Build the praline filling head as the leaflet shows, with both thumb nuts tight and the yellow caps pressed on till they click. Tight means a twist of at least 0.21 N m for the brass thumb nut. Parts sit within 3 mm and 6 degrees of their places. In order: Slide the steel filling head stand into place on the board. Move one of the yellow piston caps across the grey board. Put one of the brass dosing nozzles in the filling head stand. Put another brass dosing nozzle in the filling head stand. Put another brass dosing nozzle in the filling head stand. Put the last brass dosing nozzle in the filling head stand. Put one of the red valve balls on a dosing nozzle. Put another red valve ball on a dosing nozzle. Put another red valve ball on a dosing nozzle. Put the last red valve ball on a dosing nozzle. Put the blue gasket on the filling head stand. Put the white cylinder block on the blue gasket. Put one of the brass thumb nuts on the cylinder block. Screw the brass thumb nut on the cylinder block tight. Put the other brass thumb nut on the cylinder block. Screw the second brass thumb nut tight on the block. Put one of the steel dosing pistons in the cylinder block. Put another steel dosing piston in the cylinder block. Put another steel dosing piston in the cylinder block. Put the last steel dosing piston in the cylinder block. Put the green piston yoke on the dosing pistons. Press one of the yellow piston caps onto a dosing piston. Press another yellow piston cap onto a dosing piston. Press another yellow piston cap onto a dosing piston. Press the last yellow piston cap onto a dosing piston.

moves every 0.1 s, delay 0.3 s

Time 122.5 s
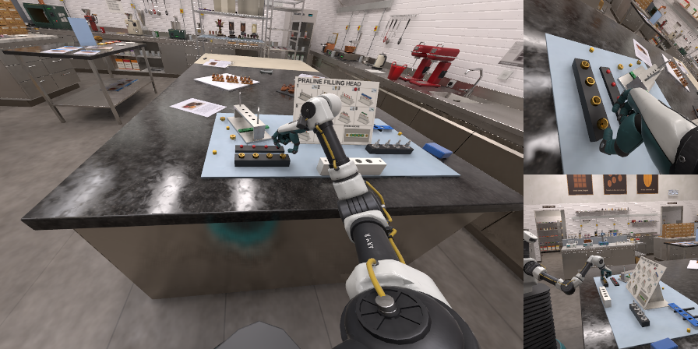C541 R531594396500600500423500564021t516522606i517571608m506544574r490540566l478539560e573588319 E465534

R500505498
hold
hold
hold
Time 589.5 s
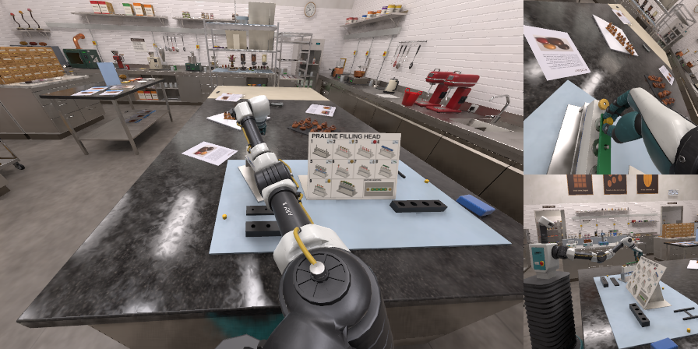C536 R496593443500600500495500600007t515536624i523556625m506559626r490543556l478542551e512577346 E442534

hold
hold
hold
hold
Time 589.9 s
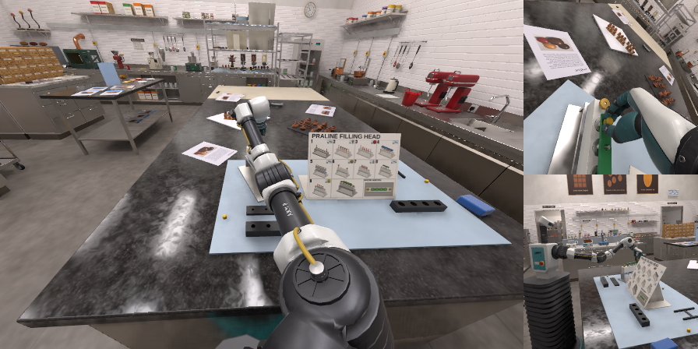C536 R496594444500600500495500600007t515536624i523556625m506559626r490543556l478542551e513577346 E442534

R501499498
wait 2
Rt499510497i499496499m500493498
R501498498t500499500i500499500m500499500
Rt500498500i500502500m500502500
R501497498t500500499i500500499m500500499
R501489497t500499500i500502500m500502500
R500481496500498500500t500497500i500504500m500504500
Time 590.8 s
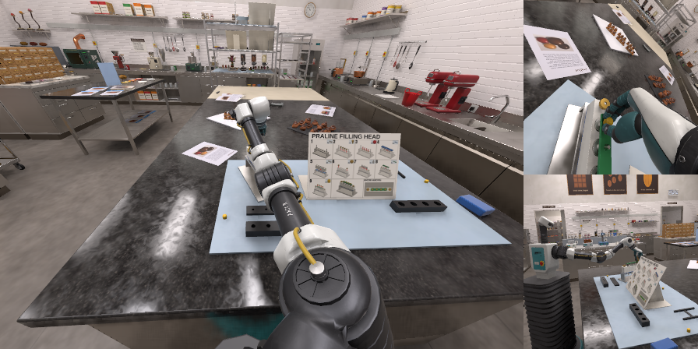C536 R496594444500600500495500600009t515535625i524557626m506559626r490543556l478542551e513577347 E442534

R496477493500493500500t500491500i500511500m500510500r500500503l500498504
R492481490499487500500t500492500i500509500m500507500r500499504l500499503
R490488488499483499500t500495500m500503500r500498507l501498505
R489495487499481499500t500499500i500501500r500499504l500500503
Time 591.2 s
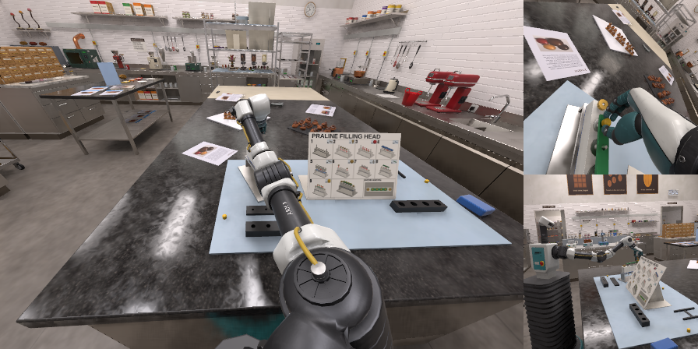C536 R496589443500600500493500600016t515531625i524561625m506563626r490543556l478542551e511574347 E442534

R488500486499480499500r499501503l500500503
R488502485500479499500m501500500r500500502l500500502
R487503483500479499500r500500502
R488504483500479499500l501500501
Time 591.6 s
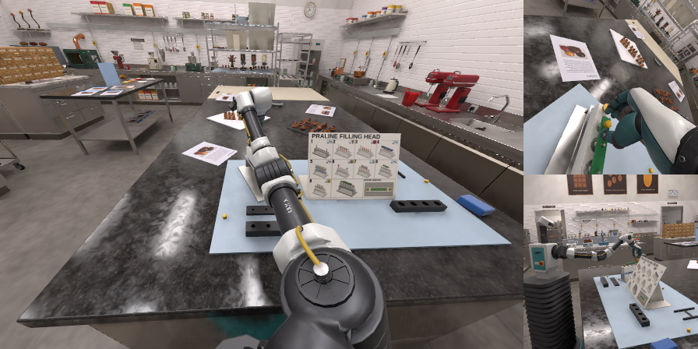C536 R492586440501600499473501596029t515525624i524568625m506569626r490541562l478540556e512574347 E442534

R488504482500479498500r500499501l501500501
R488505482500479498500r500499501
R487506481500480499500r500499501l500499501
R488506480500480499500
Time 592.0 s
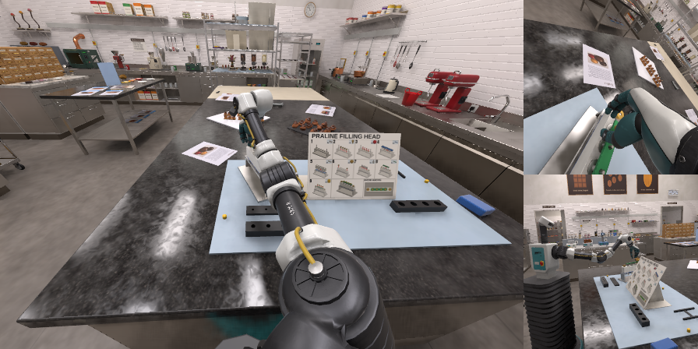C536 R487588434504600500447502584029t515525624i524568625m507569626r490541564l478540558e517577347 E442534

R489506479501480499500
R489507479501479498500
R490508478500479498500
R489508477500479498500
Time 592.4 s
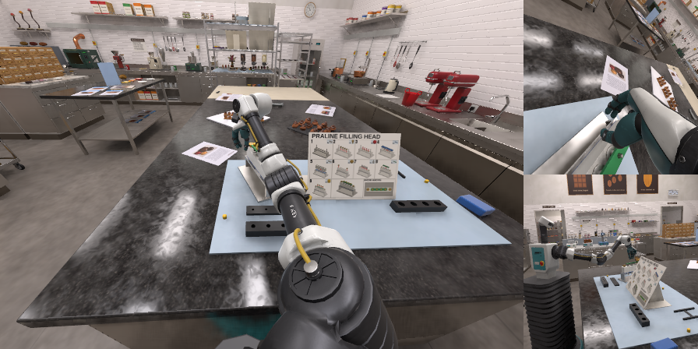C536 R481591427506600502423504563029t515525624i524568625m507569626r490540566l479539559e522581346 E442534

R490509476500480499500
R490509475500479499500
R492510474500480499500
R492510473500479499500
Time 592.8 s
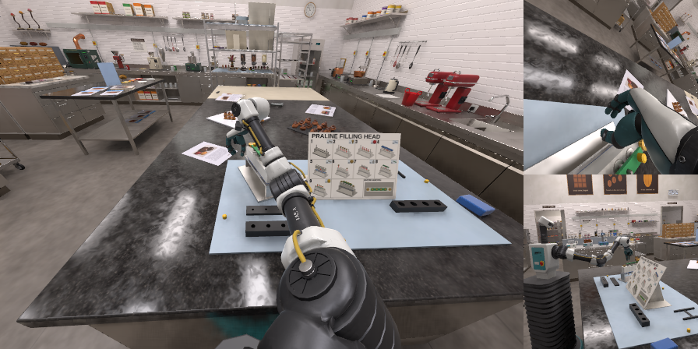C536 R477595419508600505408506538029t515525624i524568625m507569626r490540566l478539559e525583345 E442534

R492511472499479499500
R492511472499479499500
R493511471499480499500
R494512470499480500500
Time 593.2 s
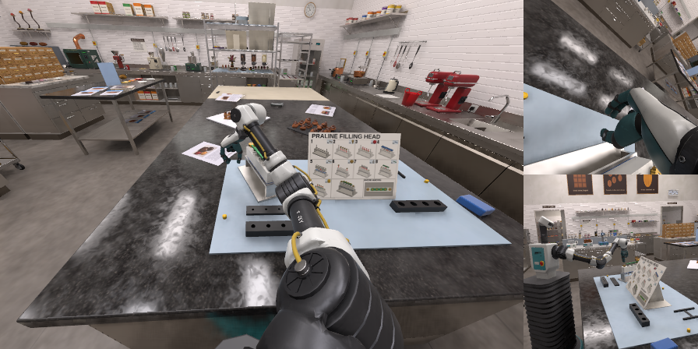C536 R473600409508599508401508510029t515525624i524568625m507569626r490540566l478539559e530586344 E442534

R495512469498480500500
R496513469498480500500
R497514468497479500500
R498514468497479501500
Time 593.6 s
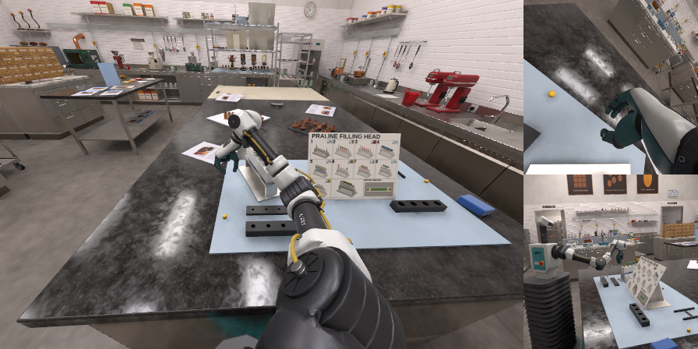C536 R470606398507599509402509482029t515525624i524568625m507569626r490540566l478539559e534588343 E442534

R499515466497479501500
R500515466497480501500
R501516467496481501500
R501516469495483501500
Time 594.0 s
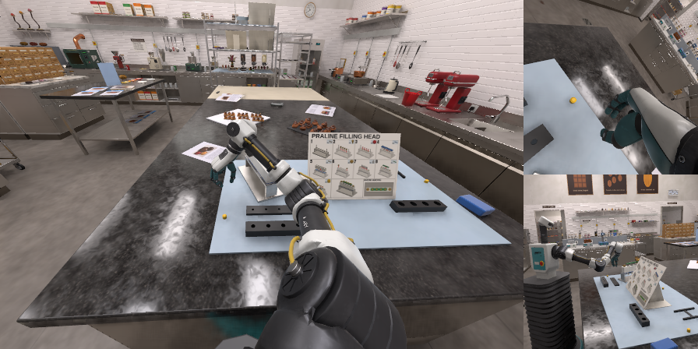C536 R469612385504600508411507454029t515525624i524568625m507569626r490540566l478539559e538589341 E442534

R501517472496485501500
R501516477497488501500
R502514484498492501500
R501511490498496501500
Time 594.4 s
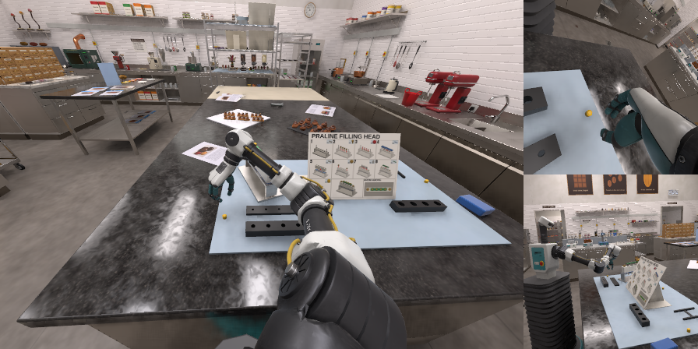C536 R469619373502600503426503433029t515525624i524568625m507569626r490540566l478539559e541592340 E442534

R501507495
R500502498499499500500
hold
hold
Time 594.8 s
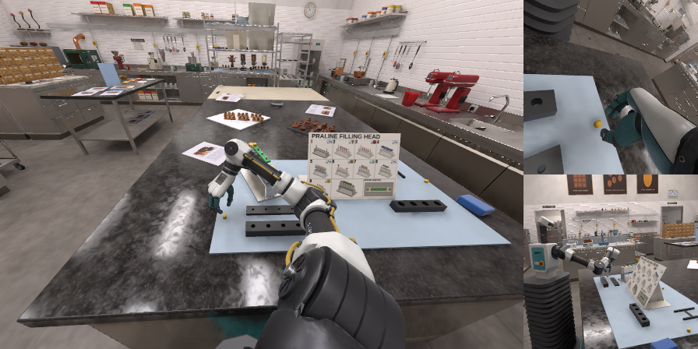C536 R469625367500600500433500426029t515525624i524568625m507569626r490540566l478539559e542594338 E442534

hold
R500498498
R500500498
R500509497
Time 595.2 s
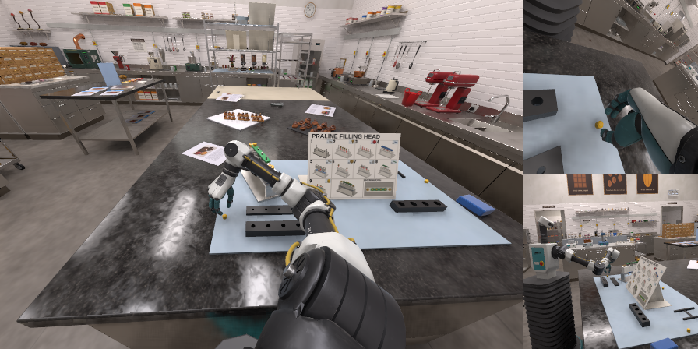C536 R469625367500600500434500425029t515525624i524568625m507569626r490540566l478539559e542594338 E442534

R499518497501501500500
R499522497
R500518498t500506500i500495500m500494500
R500511498
R500505499t500505500i500495500m500494500
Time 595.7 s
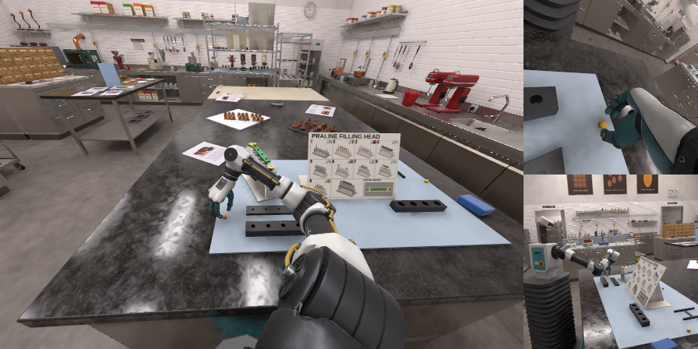C536 R469632367500600500433500426029t515525624i524568625m507569626r490540566l478539559e542597337 E442534

Rt500505500i500495500m500494500
Rt500504500i500495500m500494500
Rt500505500i500495500m500494499
Rt500499500i500495500m500499499
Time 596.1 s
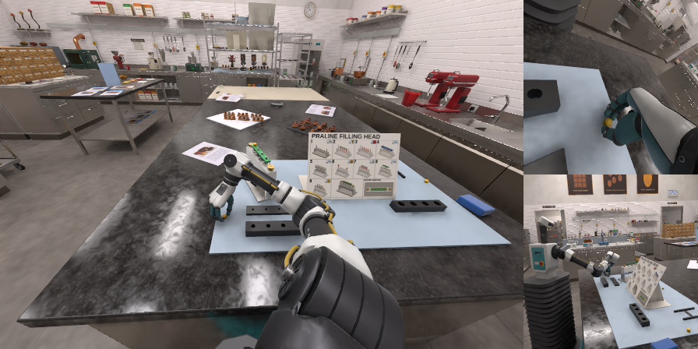C536 R469635367500600501433500426015t515532625i524562625m507561626r490540566l478539559e542599336 E442534

Ri500495500
Rt500507498i499499499m499496498
Rt501516495i499497498m499492497r500500498l501500498
Rt502519494i499496498m499491497r500500497
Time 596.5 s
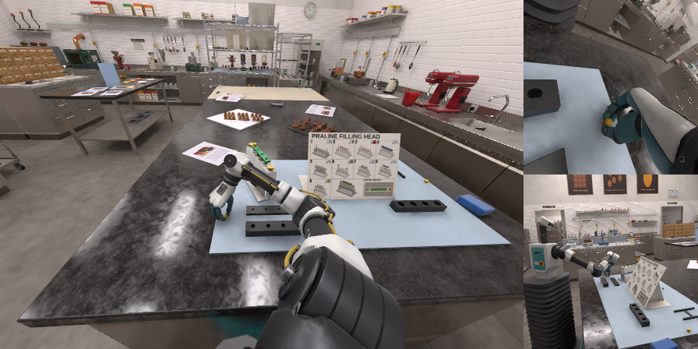C536 R469635367500600501433500426012t515531625i524557626m507559626r490540566l478539559e542599336 E442534

Rt501516495i499494498r500500497l501500497
Rr500500497
Rt500514496i498493498r500500497l501500498
R499498499r500500497l500500498
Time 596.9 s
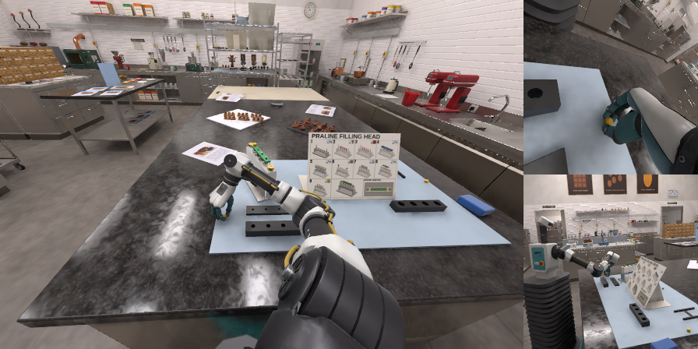C536 R469635367500600501433501426008t516535624i524557625m506559626r490540563l479539557e542599336 E442534

hold
Rm500491496r500500497l500500498
hold
Rr500501498l500501498
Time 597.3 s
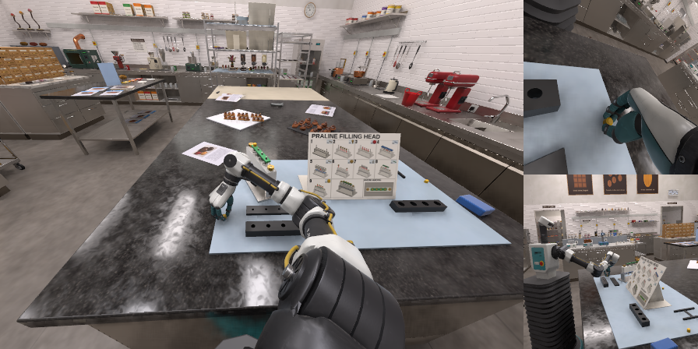C536 R469635367500600501433500426008t516535625i523557626m506558626r490540560l479539554e542599336 E442534

hold
R501494500
R502486502500502500500r499501499l500501499
R505477508500505500500
R509471517500511500500
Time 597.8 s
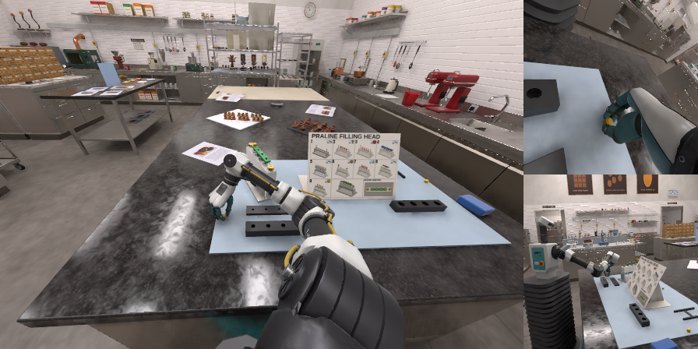C536 R469635367500600500433500426008t515535625i523557626m506558626r491541557l479540552e542599336 E442534

R513468526500515500500t499514495r500502499l500501499
R516467531500518500500
R516468533500519501500
R517469533500520500500
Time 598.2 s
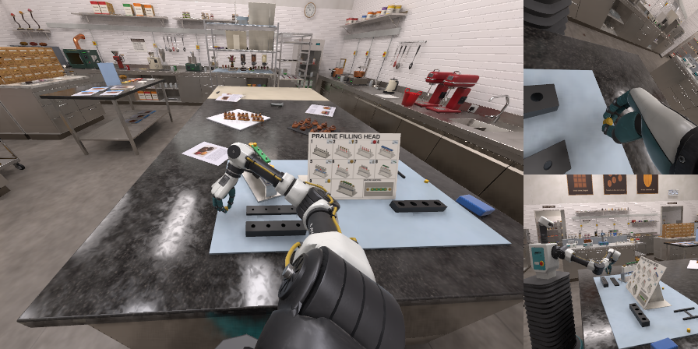C536 R471626372500600500426501433008t515535625i523557626m506558626r490541557l478541551e544593338 E442534

R517470533500520500500
R517471533500520500500
R516473533500519500500
R516473533501519500500
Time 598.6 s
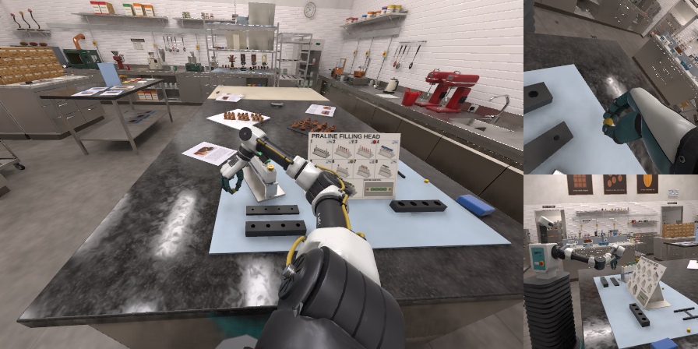C536 R478614385500600500411500455008t514534624i523556625m506558626r490543556l478542550e550581341 E442534

R516474533501520500500t501515495i499494497
R517474533501520500500t501516494i499493497m500490495
R516476533500519500500t501517494
R516477533500519500500t501519493i499492497m499489495
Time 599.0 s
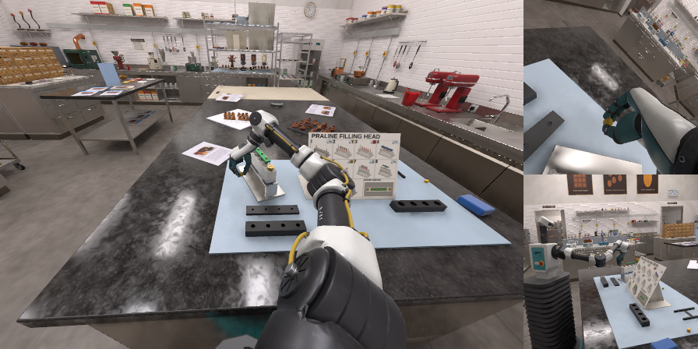C536 R484604399500600500402500481008t514534624i523556625m506558626r490543556l478542550e550575343 E442534

R516477533501520499500t501520493i498492497m499488495
R517478533501520499500
R516480531501519499500t502520493m499488494
R515484529500518500500
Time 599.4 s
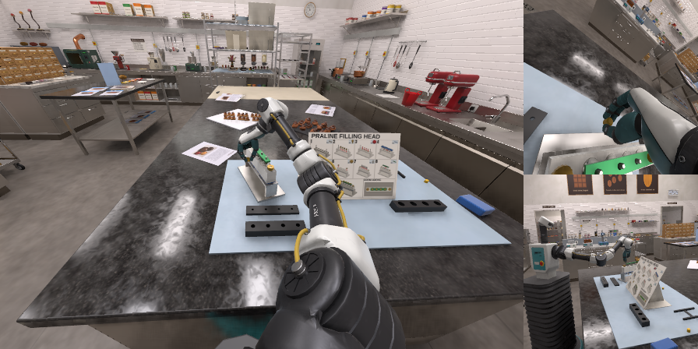C536 R492594415499600500401499511007t514535624i524556625m506558626r490543556l478542550e541574345 E442534

R513488526501516499500
R511492521501513499500
R508497515501509499500
R505503508501506499500
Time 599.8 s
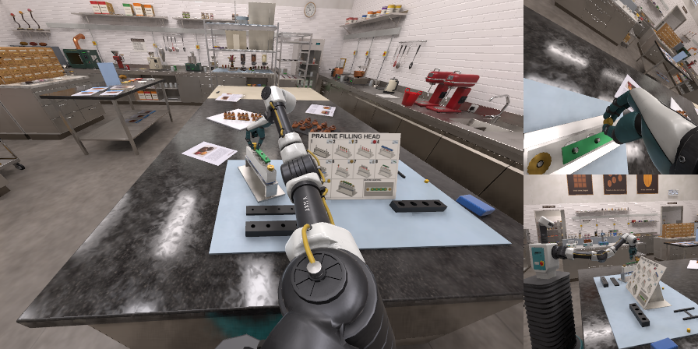C536 R498588427499600499406499534007t515535624i523556625m506558626r490543556l478542550e531571348 E442534

R503505503501503499500
Rt501517494i499493497m500490495
Rt500514496i499494498m500491496
hold
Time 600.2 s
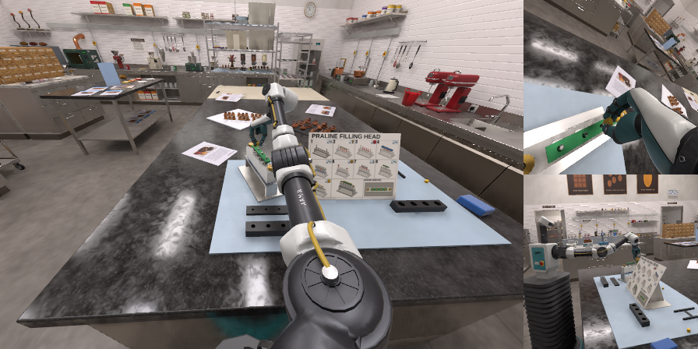C536 R501588433500600500411500545007t515535624i523556625m506558626r490543556l478542550e522563349 E442534

Ri499495498
hold
hold
R500498495
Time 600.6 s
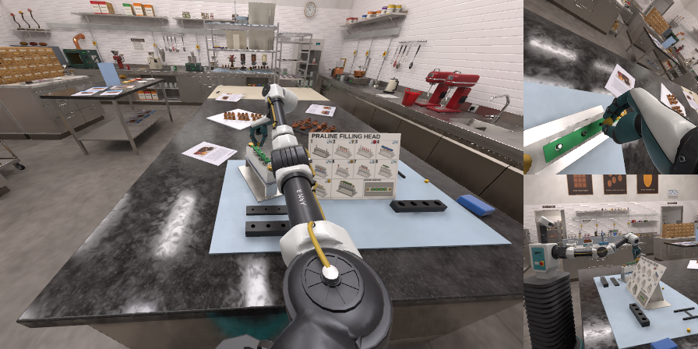C536 R501588434500600500411500545008t515534625i524556625m506558626r490543556l478542550e522563349 E442534

R500498494
hold
R501499495
hold
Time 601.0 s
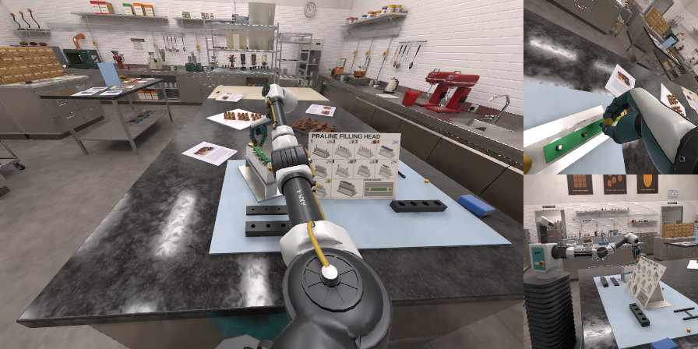C536 R501588433500600500411500545008t515534625i524556625m506558626r490543556l478542550e523564349 E442534

hold
R500501497
R500504497
R500505496
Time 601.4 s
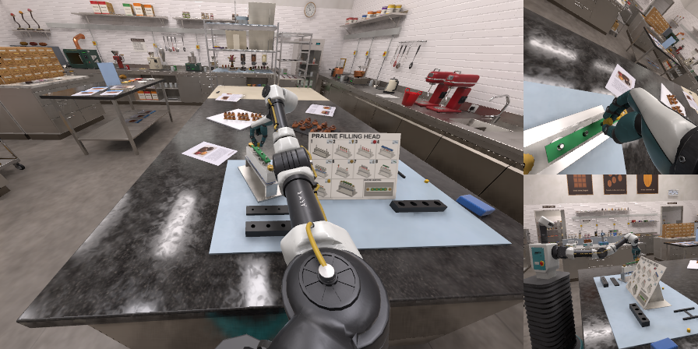C536 R501589433500600500411500545008t515534625i524556625m506558626r490543556l478542550e523565349 E442534

R501504496
R501503497
R500503497
hold
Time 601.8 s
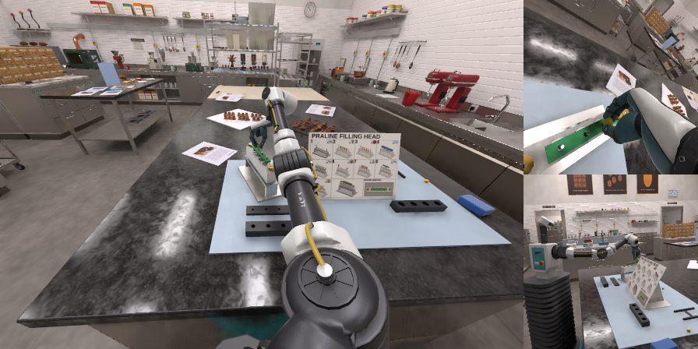C536 R501591433500600500411500545008t515534625i524556625m506558626r490543556l478542550e524566349 E442534

hold
hold
R501501496t501515495
R501503496
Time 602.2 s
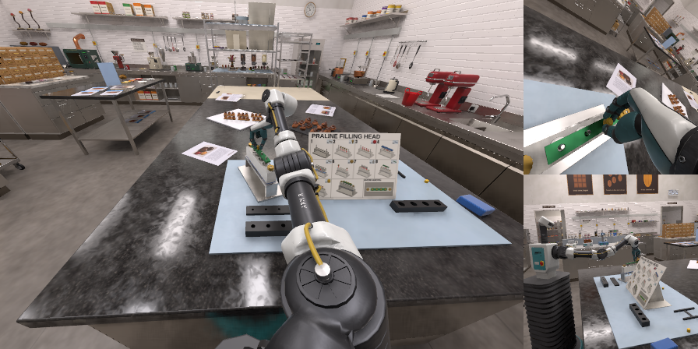C536 R501592433500600500411500545008t514534625i524556625m506558626r490543556l478542550e525567349 E442534

R501504496t501517494i498494498m500490495
R501502496
R501502496i498493498
R500503497t502519493i499492497m499488495
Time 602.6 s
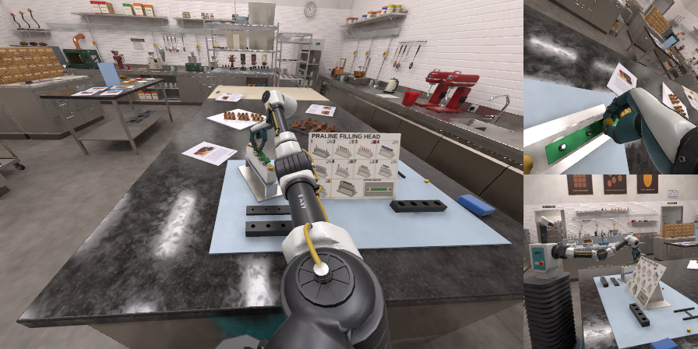C536 R501594433500600500411500545008t515534625i524556625m506558626r490543556l478542550e526568348 E442534

R500503497t502520493i499491497
hold
hold
R500500497
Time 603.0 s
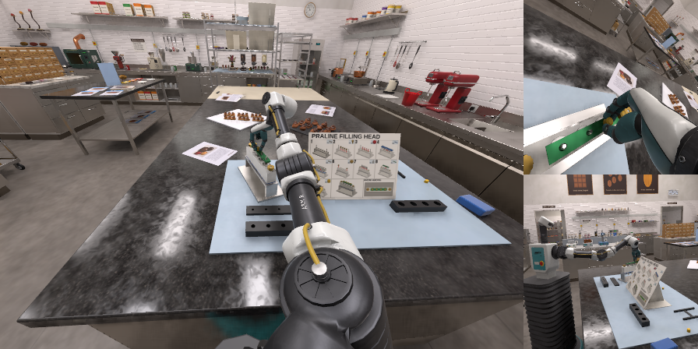C536 R501594433500600501411500545008t515535624i524556625m507559626r490543556l478542550e526569349 E442534

R500498497
R500496497
R500495496
hold
R501495496
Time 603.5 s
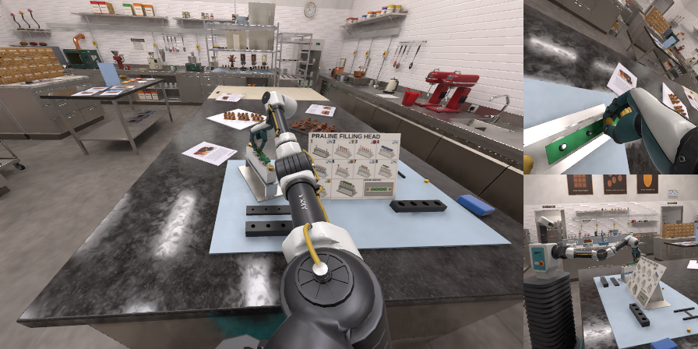C536 R501594433500600500411500545007t515535624i524556625m507559626r490543556l478542550e526568348 E442534

hold
hold
hold
R500499495
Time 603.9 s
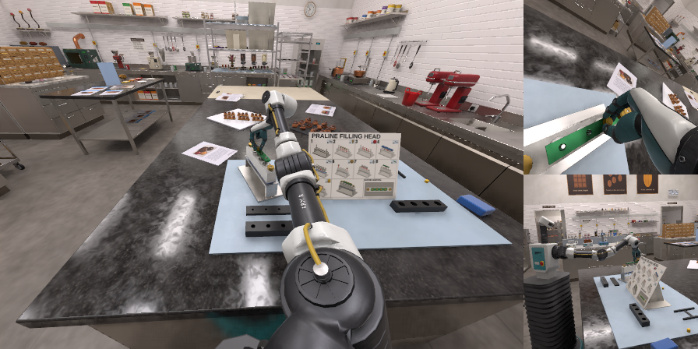C536 R501593433500600500411500545007t515535624i524556625m507559626r490543556l478542550e525568348 E442534

R500501495m499487494
R501501496
hold
hold
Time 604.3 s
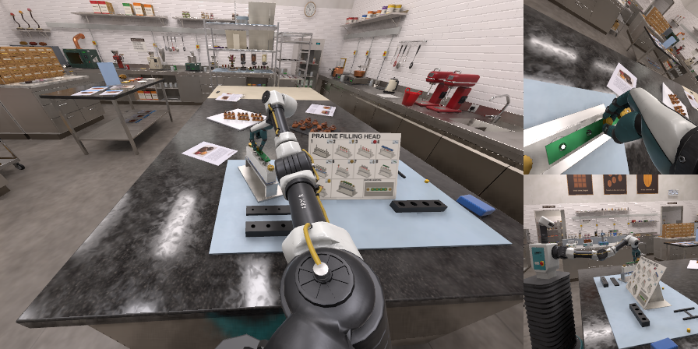C536 R500594433500600500411500545007t515535624i524556625m507559626r490543556l478542550e526569348 E442534

R501499496t501513496i498495498m499492497
R501498496t500504499i499498499m500497499
Rt500499500i500501500m500501500
R501497496t500497500i500503500m500503500
R501491496t500496500i500505500m500505500
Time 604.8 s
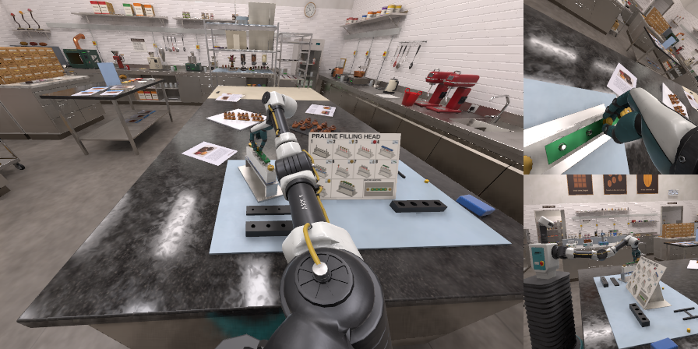C536 R501594433500600500411500545008t515535625i524556625m507559626r490543556l478542550e526569348 E442534

R500483495500501500500t500499500i500502500m500501500r500499502l500499501
R494476489500504500500t500493500i500508500m500506500
R488473481501507500500m500506499r500498506l501498505
R483474474501509500500t500495500r500499504l501499504
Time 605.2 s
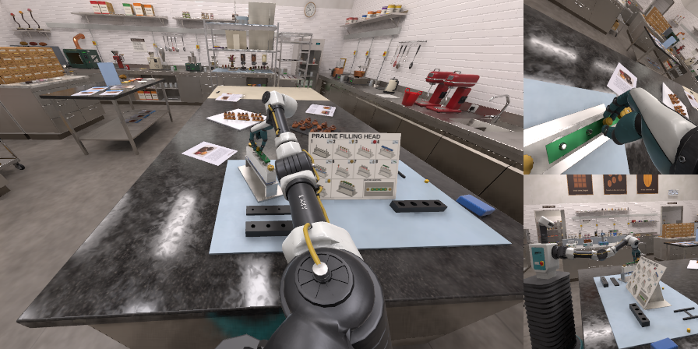C536 R501592433500600500411500545016t515531625i524561625m507563626r490543556l478542550e525567349 E442534

R480476469500511500500l500500504
R476479465499513501500m499500500r500500502l500499504
R472480462499514501500l501499504
R470483460499515501500r500500502
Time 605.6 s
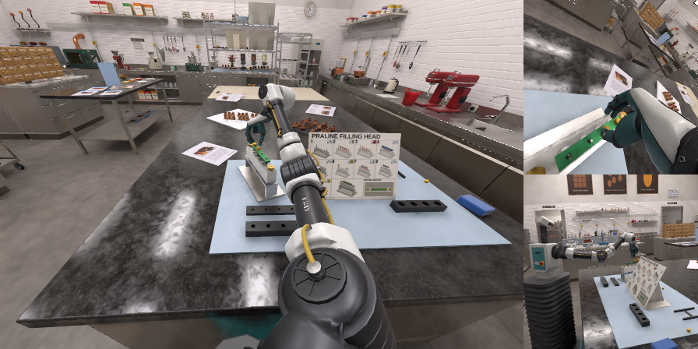C536 R496582426500600501416500554028t515525625i524568625m507569625r490541561l478540555e535573347 E442534

R469486459499516501500r500500502
R472491462500515500500r500500502
R474497466500513500500t500501500
R480505474499511500500r500499501
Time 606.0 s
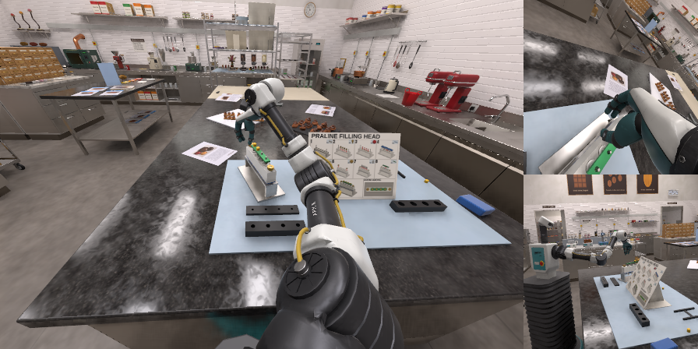C536 R486576414500600501426500567029t515525625i524568625m506569625r490541563l479539559e542574345 E442534

R487511483499507501500r500499501
R494511491
R498505495500501500500
hold
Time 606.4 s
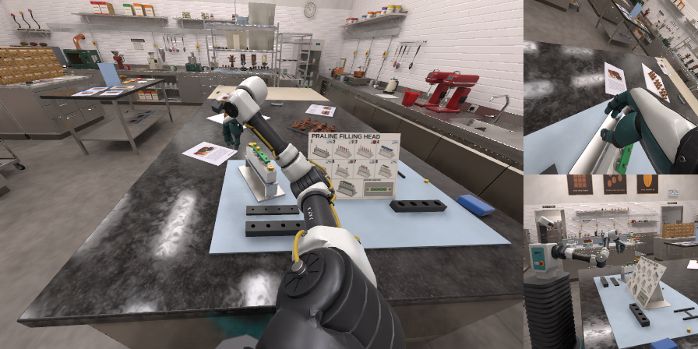C536 R476575401500600501440499580028t515525625i524568625m506568625r490541565l479539559e539580345 E442534

hold
hold
R500498499
hold
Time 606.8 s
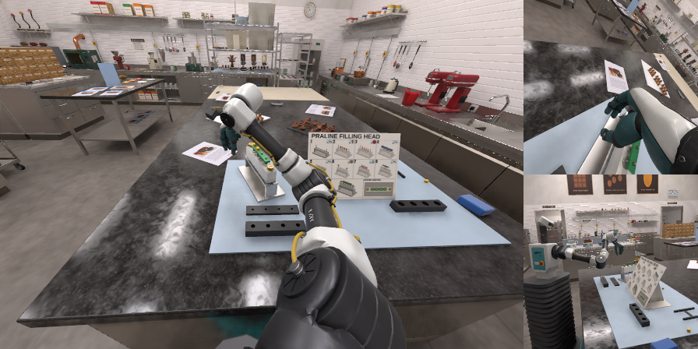C536 R474579399500600500443500582028t515526625i524568625m506568625r490540566l479539559e540581344 E442534

B497498499
B492495497
B486491496
B480488494
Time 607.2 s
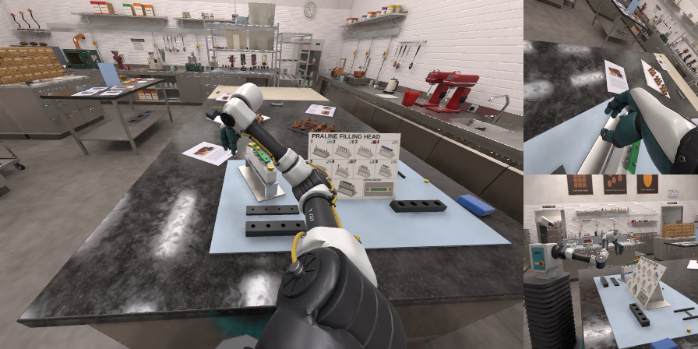C536 R474579399500600500443500582028t515526625i524568625m506568625r490540566l479539559e541581344 E442534

B475484492
B470481490
B466478489
B463477488
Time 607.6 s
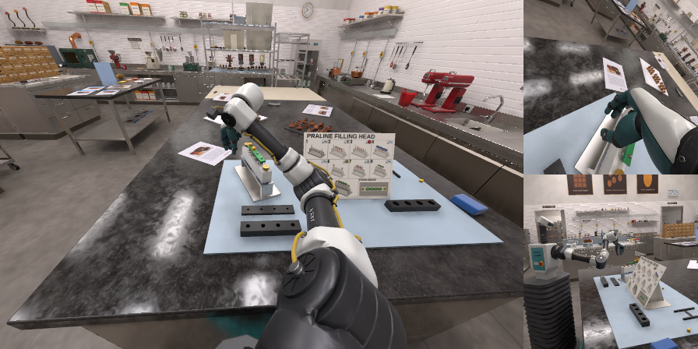C536 R475578399500600500443500582028t515526625i524568625m506568625r490540566l479539559e543580344 E442534

B460475487
B458474486
B458474486
B458474486
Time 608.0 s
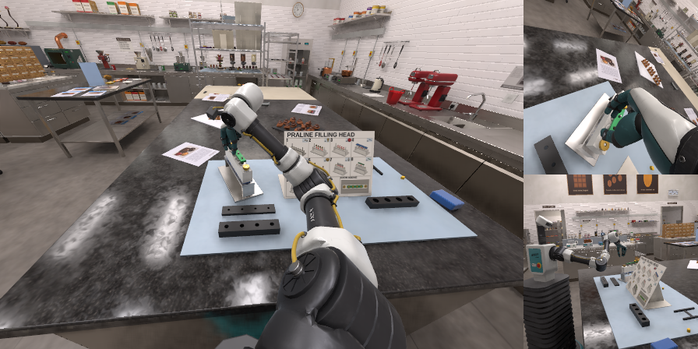C536 R475579399500600500443500582028t515526625i524568625m506568625r490540566l479539559e545580344 E442534

B459475487
B460476488
B464477488
B468479489
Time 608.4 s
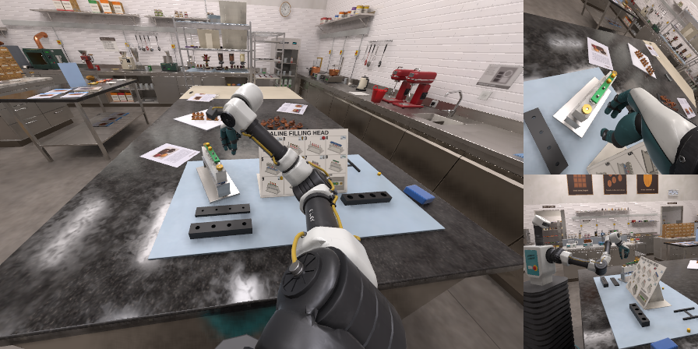C536 R474579399500600500443500582028t515526625i524568625m506568625r490540566l479539559e544581344 E442534

B473483491
B477486493
B482489494
B488493496
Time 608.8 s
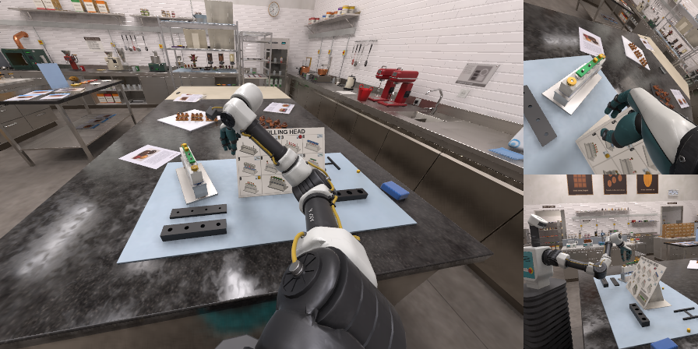C536 R474578399500600500443499582028t515526625i524568625m506568625r490540566l479539559e541581344 E442534

B494496498
B498497499
B497495498
B493491497
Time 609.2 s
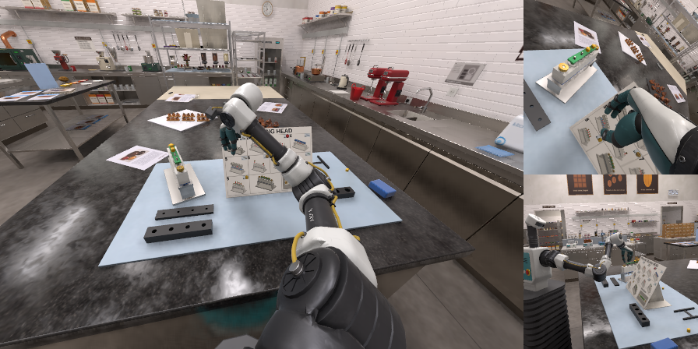C536 R474578398500600501443499582028t515526625i524568625m506568625r490540566l479539559e540581344 E442534

B488486495
B485481493
B482477491
B479474490
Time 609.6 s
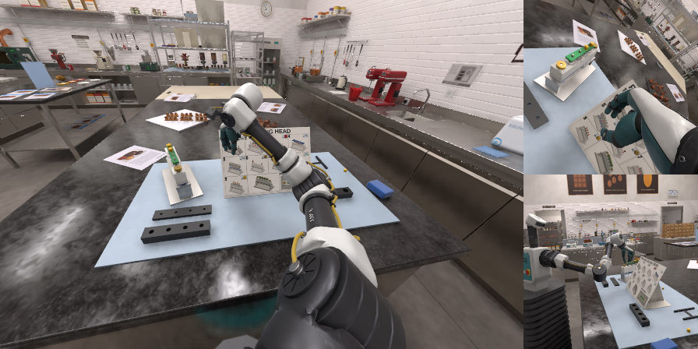C536 R475579399500600500443500582028t515526625i524568625m506568625r490540566l479539559e544580344 E442534

B477471489
B475469489
B474467488
B472466487
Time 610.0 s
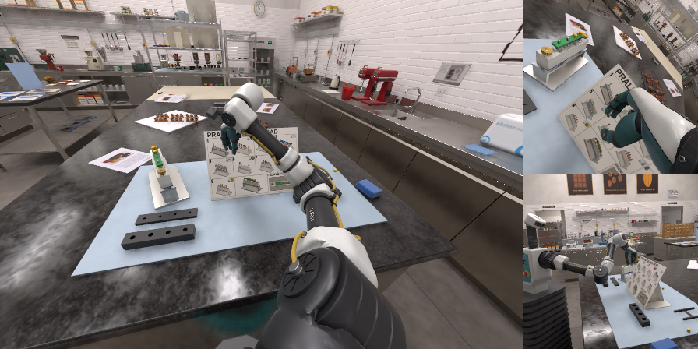C536 R475579399500600500443500582028t515526625i524568625m506568625r490540566l479539559e542580344 E442534

B472465486
B472465487
B473466487
B473467488
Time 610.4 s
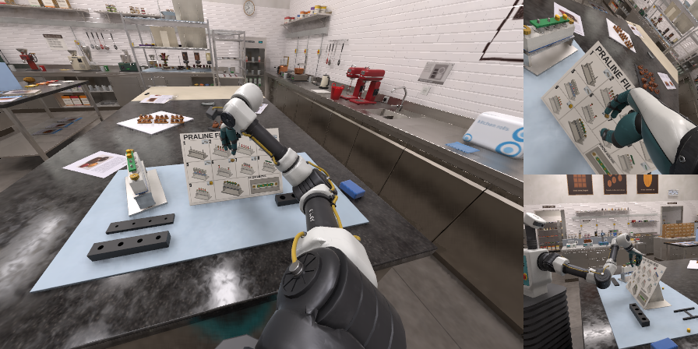C536 R475579399500600500443500582028t515526625i524568625m506568625r490540566l479539559e542581344 E442534

B475469488
B477471489
B480475490
B482478492
